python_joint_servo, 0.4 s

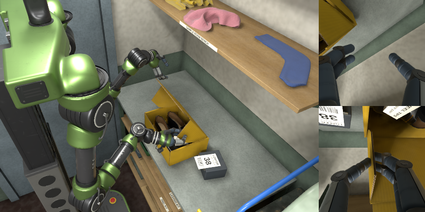R joints -35 -20 119 -74 -73 -31, 504 -125 1054, 93 9 -36, -13 99 -8, 0, tips 0 -8 144, 12 8 146, -12 6 145. L joints -8 5 134 -35 -77 -126, 578 220 1199, 62 -4 -79, 55 74 40, 67, tips 0 43 146, 12 -41 147, -12 -41 147. Torso joints 737. Base. Camera 17 -794 1975, 35 66 -67, 90 -45 2
right.servo_j([-0.612, -0.346, 2.073, -1.283, -1.279, -0.543])
right.gripper.move(0.000)
right.move_thumb(0.000, -0.008, 0.144)
right.move_index(0.012, 0.008, 0.146)
right.move_middle(-0.012, 0.006, 0.145)
left.servo_j([-0.138, 0.095, 2.346, -0.608, -1.348, -2.205])
left.gripper.move(0.067)
left.move_thumb(0.000, 0.043, 0.146)
left.move_index(0.012, -0.041, 0.147)
left.move_middle(-0.012, -0.041, 0.147)
torso.move(0.737)
base.move(0.000, 0.000, 0.000)

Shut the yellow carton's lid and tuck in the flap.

right.servo_j([-0.613, -0.343, 2.069, -1.281, -1.277, -0.551])
right.move_thumb(0.000, 0.009, 0.135)
right.move_index(0.012, -0.016, 0.131)
right.move_middle(-0.012, 0.004, 0.144)
left.servo_j([-0.250, 0.336, 2.260, -0.458, -1.574, -2.532])
